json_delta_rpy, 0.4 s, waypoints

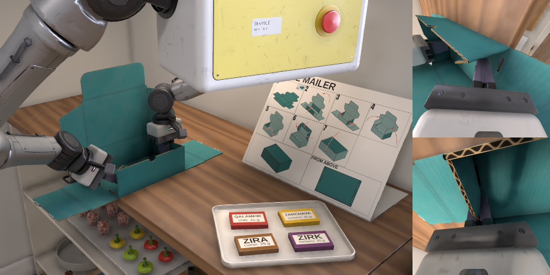R 507 -18 826, -5 -1 -100, -31 95 0, 3. L 408 166 835, 14 -73 -67, -20 64 -74, 0. Base. Camera -639 409 1402, 83 -40 -39, -44 -90 0

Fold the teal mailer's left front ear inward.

{"right": {"position": {"x": -1.9, "y": 0.4, "z": -3.9}, "rotation": {"roll": -0.2, "pitch": 0.6, "yaw": 0.0}, "grip": 0.00}, "left": {"position": {"x": 0.0, "y": 4.5, "z": 0.0}, "rotation": {"roll": -0.1, "pitch": -0.1, "yaw": 0.4}}, "base": {"forward": 0.0, "left": -0.1, "turn_left": 0.0}}
